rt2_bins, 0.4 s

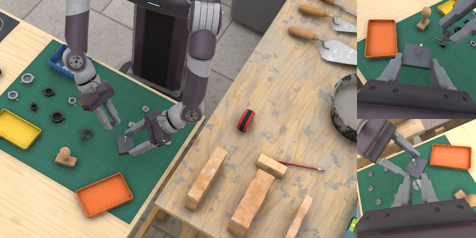R 540 128 142, 22 65 -73, 95 -32 0, 23. L 545 202 92, 46 -61 -64, -80 -60 0, 60. Camera 1377 569 1661, -52 -15 -84, -41 90 10

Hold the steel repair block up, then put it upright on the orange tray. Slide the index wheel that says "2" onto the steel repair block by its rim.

0 144 135 143 128 128 130 216 137 113 138 127 129 115 120
